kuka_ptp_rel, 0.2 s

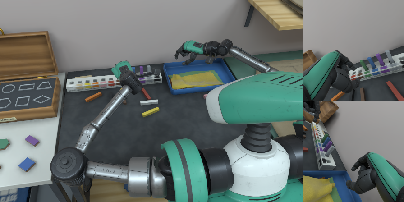R joints 104 29 -73 78 86 -37 -6, 724 29 904, 31 36 -88, 56 68 48, 17, tips 15 24 124, 15 69 126, 6 43 74, -10 40 66, -21 39 59. L joints 86 77 -54 124 40 -65 67, 627 297 918, 47 -2 -88, -86 -23 -45, 14, tips 15 -26 124, 15 -67 126, 6 -43 74, -10 -40 66, -22 -39 59. Torso joints 91. Base. Camera -183 343 1593, 69 -13 -72, -18 -98 1

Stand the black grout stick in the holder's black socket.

L: PTP_REL {A1 -1.45, A2 0.45, A3 0.14, A4 1.52, A5 -3.60, A6 -3.57, A7 8.40}
L: GRIP(13.8)
